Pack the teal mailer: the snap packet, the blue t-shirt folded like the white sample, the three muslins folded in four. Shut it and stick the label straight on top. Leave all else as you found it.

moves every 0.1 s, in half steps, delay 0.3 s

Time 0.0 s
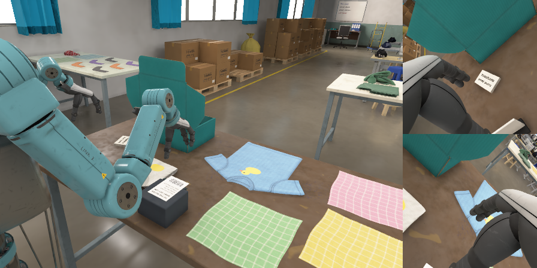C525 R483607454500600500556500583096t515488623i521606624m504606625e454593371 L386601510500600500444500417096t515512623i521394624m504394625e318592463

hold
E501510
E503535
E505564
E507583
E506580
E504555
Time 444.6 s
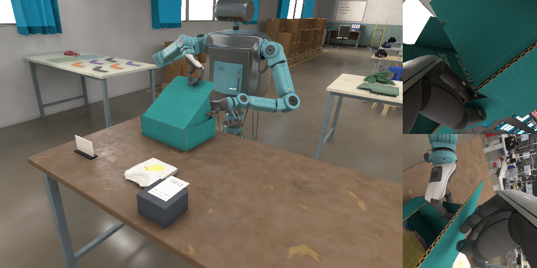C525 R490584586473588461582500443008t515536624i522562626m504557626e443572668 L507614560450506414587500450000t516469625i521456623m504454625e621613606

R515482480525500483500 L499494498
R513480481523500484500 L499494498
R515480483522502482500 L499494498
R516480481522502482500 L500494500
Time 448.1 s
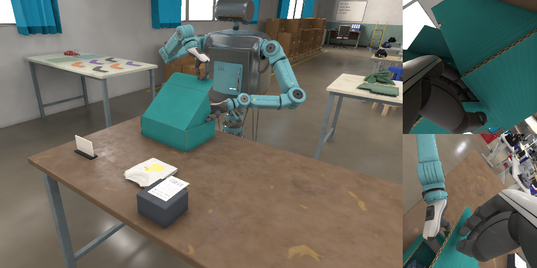C525 R501576580495600494579500439006t515536624i521557625m504557626e456560652 L506621556446526420583500444022t515473624i521435626m504435625e623603593

Lt500497500i500506500m500504500
Lt500496500i500506499m500504500
Lt500496500i500506499m500504500
Ri499501500 Lt500501500i500505500m500504500
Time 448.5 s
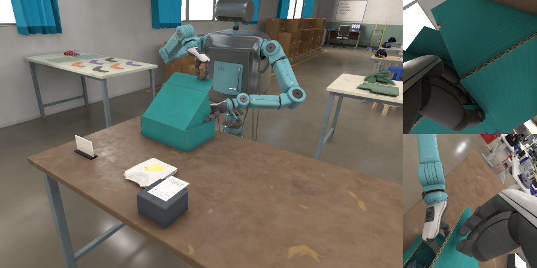C525 R501576580495600494579500439006t515536624i521557625m504557626e456560652 L505621557445527421582500443012t515469624i521442626m504440625e622602591

Ri499501501 Lm500504500
Lm500505500
Ri500499500 Lt500499500m500499500
Lt500492498i500504498m500500499
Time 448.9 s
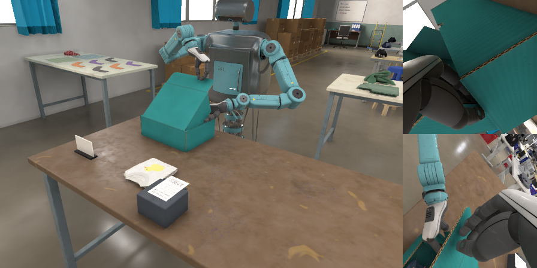C525 R501576580495600494579500439006t515536624i521557625m504557626e456560652 L505621557445527421582500443005t515467624i521448626m504445625e622602591

R500502500 Lt500497500i500500499m500502500
R501502502 Li500501500m500500501
R501502502 Lt501492498i499506498m500502499
R502504503498500501500i501501500 Lt502484494i498512495m500503497
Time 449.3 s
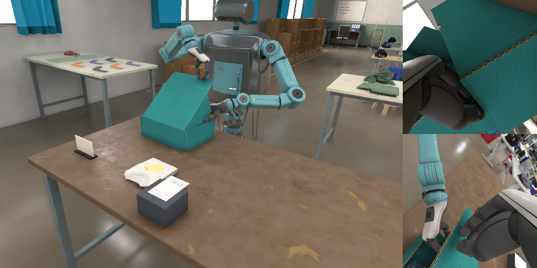C525 R501576580495600494579500439005t515536624i521557625m504557626e456560652 L505621557445527421582500443002t515466624i521451625m504446625e622602591

R507510510490500507500 Lt502480493i498514494m500505497
R510516515484500511500
R510518515485500513500 Li501514494
R510520510486500512500i500501501 Li502515493
